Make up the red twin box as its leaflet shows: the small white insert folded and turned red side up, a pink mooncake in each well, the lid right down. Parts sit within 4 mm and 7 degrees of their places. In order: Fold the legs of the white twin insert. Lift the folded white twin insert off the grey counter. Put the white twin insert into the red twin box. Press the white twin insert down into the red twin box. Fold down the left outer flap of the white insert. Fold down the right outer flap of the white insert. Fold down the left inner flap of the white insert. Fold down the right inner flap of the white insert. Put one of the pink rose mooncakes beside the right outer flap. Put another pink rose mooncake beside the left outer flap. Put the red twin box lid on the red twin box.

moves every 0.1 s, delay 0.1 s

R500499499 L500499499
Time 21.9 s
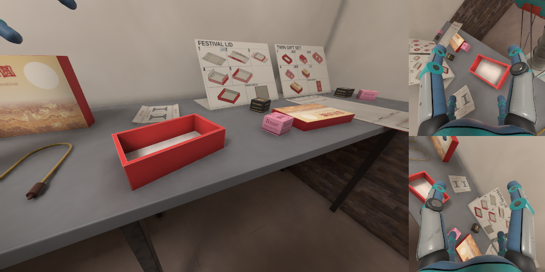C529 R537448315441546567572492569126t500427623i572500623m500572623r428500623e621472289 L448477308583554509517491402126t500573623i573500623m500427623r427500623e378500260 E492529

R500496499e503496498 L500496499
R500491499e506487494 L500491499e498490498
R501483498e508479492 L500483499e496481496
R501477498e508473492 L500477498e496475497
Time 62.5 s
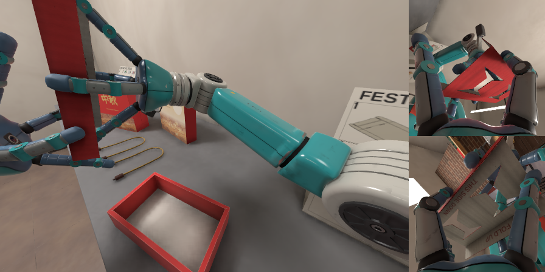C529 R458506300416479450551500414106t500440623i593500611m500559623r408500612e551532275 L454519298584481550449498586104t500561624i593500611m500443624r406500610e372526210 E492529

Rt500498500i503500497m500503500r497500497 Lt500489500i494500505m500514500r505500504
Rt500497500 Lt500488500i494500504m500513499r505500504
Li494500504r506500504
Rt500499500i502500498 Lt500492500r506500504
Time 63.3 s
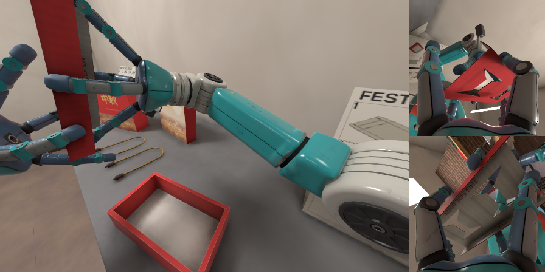C529 R458506300416479450551500414111t500438623i592500612m500562623r408500613e551532275 L454519299584481550449498586097t500558623i581500619m500447623r417500618e372526210 E492529

Ri502500498 Lt500499500i504500497m500502500r497500498
Ri502500498 Lt500499500i506500496m500502500r495500497
Rt500499500m500502500 Li507500495m500502500r495500496
Rt500490500m500510500 Lt500500501i506500496r495500496
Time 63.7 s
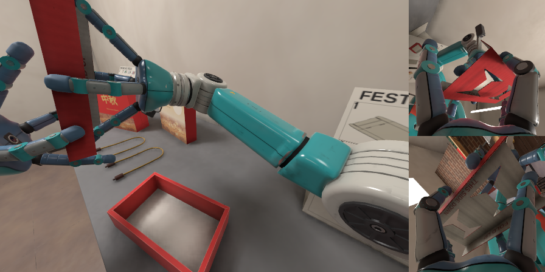C529 R458506300416479450551500414111t500438623i590500614m500562623r408500613e551532275 L454519299584481550449498586100t500559623i585500617m500445623r413500616e372526210 E492529

R502499500t500490500i504500497m500511500 Li505500496m500502501r495500496
R506500503m500508500 Li504500497r494500495
R511502506 Li503500498m500502500r493500495
R522504511i503500497 Lt500496500m500504500
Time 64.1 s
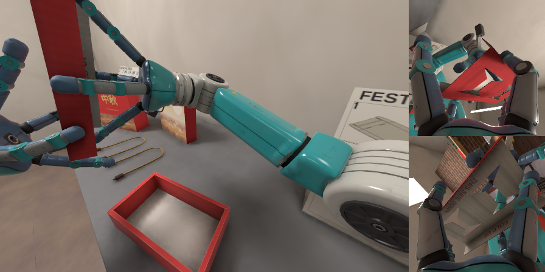C529 R460507301416479450551500414126t500428623i592500612m500573623r408500613e552532276 L454519299584481550449498586103t500561624i591500613m500444623r410500614e372526210 E492529

R534506516499501499500i503500497 Lt500491500i498500501m500510500r498500498
R543506513497504497500i503500497e529512494 L501500499500501502500t500490500i495500504m500513500r502500502
R547506504494506495500i502500498 L502501499500502505500t500492501i495500504r505500504
R550505494492509494500 L503503500500506511500t500495500i494500504m500510500r505500504
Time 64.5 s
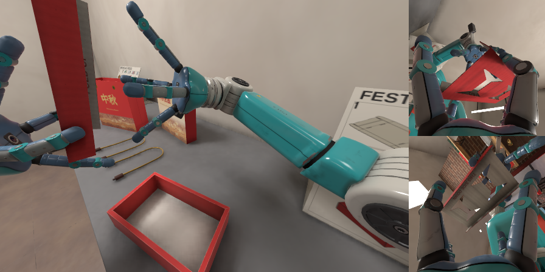C529 R475510307413480455547496412126t500427623i593500612m500573623r408500613e561535275 L454519298585482549450497586096t500556623i590500614m500447623r408500612e372525210 E492529

R551503487491512492500 L505506501499509518500t500497500m500506500r505500503
R552502484490513491500i504500496 L506508502499511523500t500498500i499500501m500504501r501500501
R551502482489513491500e550512460 L506509502499513525500i500500499m500503501
R550502482489512491500e547507459 L505510502499513526500t500499501i502500498r499500499
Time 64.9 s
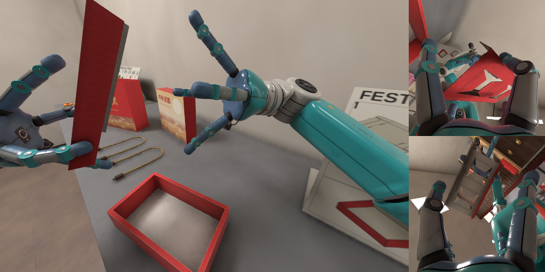C529 R497512302404487474529478407126t500427623i592500612m500573623r408500613e583543262 L457523299593507537465486592097t500557623i586500617m500446623r412500616e364511221 E492529

R550501482489512491500e547501459 L505510501499513527500i503500498m500504500r497500497
R550502483489513491500 L506509501499513527500t500499500i505500497m500504500r496500496
R551502483489513491500 L506509502500513527500i505500497m500503500r497500497
R550502483490512491500 L507509503500513526500i503500497r497500498
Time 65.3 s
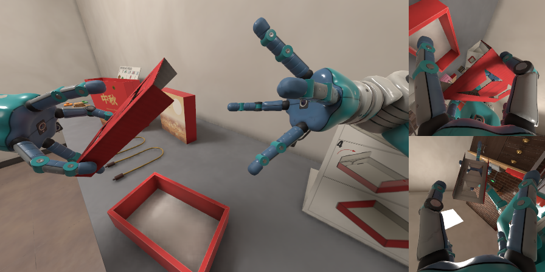C529 R519513295400498495505460409126t500427623i592500612m500573623r408500613e604544244 L459529300588544519490478597099t500559623i589500614m500446623r410500613e361488240 E492529

R550502483490512491500 L507509502499513526500i503500498
R547502484490512492500e532481454 L507509502499513527500i502500498r498500499e526464541
R543501486490511493500e524481457 L507509503499513527500i502500498
R531501490493508494500 L507509503500513527500i501500499r499500499
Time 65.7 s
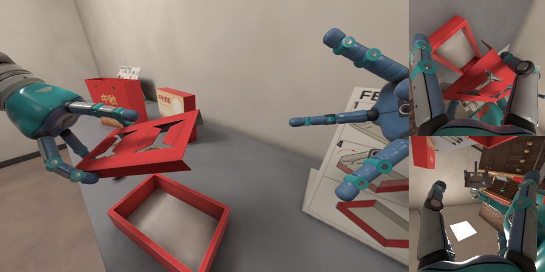C529 R540515288402512513483447417126t500427623i592500612m500573623r408500613e622536224 L462534301567574503518481596100t500559623i592500612m500445623r407500611e370471257 E492529

R519500494496505496500 L507510503500513527500
R508499497 L508511503499512525500
L510512502499512523500
R500499499500500500500 L512514502500509518500
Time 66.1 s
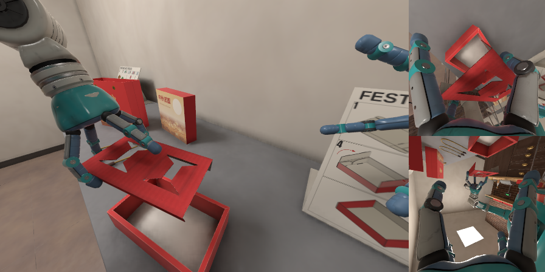C529 R548515286403518518475443422126t500427623i592500612m500573623r408500613e627531214 L464540302534594492541493591100t500559623i593500611m500445623r407500611e386462272 E492529

L513514503500506511500
R500499499 L510511502500503506500i501500500
L506507501
L503503500
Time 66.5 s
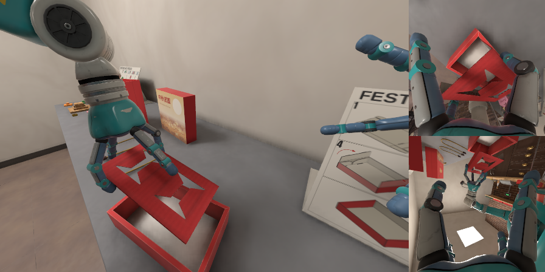C529 R548515286403518518475443422126t500427623i592500612m500573623r408500613e627531214 L469546303518598490548500588100t500559623i595500610m500445623r406500611e399462281 E492529

hold
hold
L500502497499500499500
L499507495499500498500
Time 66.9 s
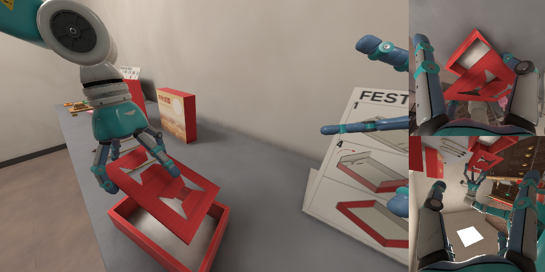C529 R548515286403518518475443422126t500427623i592500612m500573623r408500613e627531214 L469547303518598490548500588100t500559623i593500612m500445623r406500611e400463281 E492529

L499511494499500497500
L499514493499500497500
L500514495499499498500
L501513497
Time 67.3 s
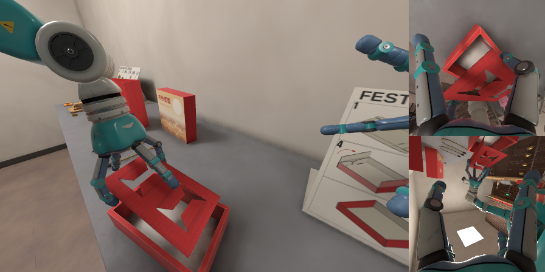C529 R548515286403518518475443422126t500427623i592500612m500573623r408500613e627531214 L469551301521597488548500588100t500559623i593500612m500445623r406500611e399467281 E492529

L502512499500500500500
L502512499
L502510499
L503507498500500499500
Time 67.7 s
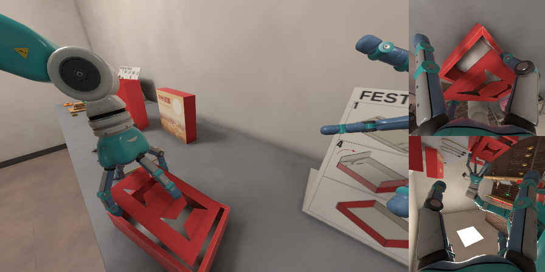C529 R548515286403518518475443422126t500427623i592500612m500573623r408500613e627531214 L469558300522597488548500588100t500559623i593500612m500445623r406500611e400471281 E492529

L504505498499500499500
L504503497499500498500
L503503498499500497500
L501503499498500496500
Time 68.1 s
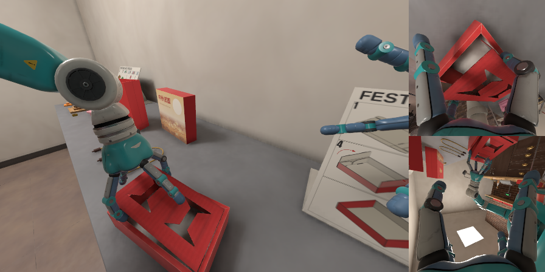C529 R548515286403518518475443422126t500427623i592500612m500573623r408500613e627531214 L471560299524596487548500588100t500559623i593500612m500445623r406500611e400474282 E492529

L500502500498500497500
L500501499499500497500
hold
hold
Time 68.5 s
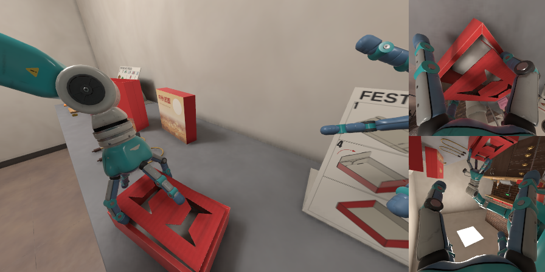C529 R548515286403518518475443422126t500427623i592500612m500573623r408500613e627531214 L471562299529595485548500588100t500559623i593500612m500445623r406500611e399476281 E492529

hold
L500499500t500498502i499500500m500500501r505500504
Lt500508498i495500504m500494499
Lt500509498i497500503m500494499r505500504
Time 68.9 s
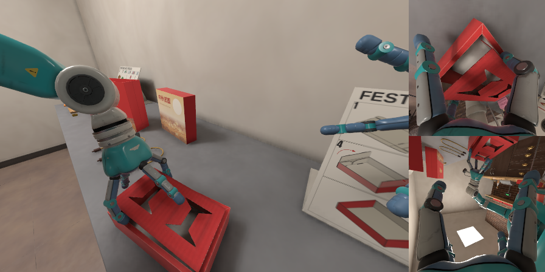C529 R548515286403518518475443422126t500427623i592500612m500573623r408500613e627531214 L471562299529595485548500588102t500559624i591500613m500444623r408500612e398476281 E492529

Lt500509498m500494499r505500504
Lt500509497m500494499r505500504
Lt500509497m500494499r506500504
Lt500509496i501500499m500494498r503500502
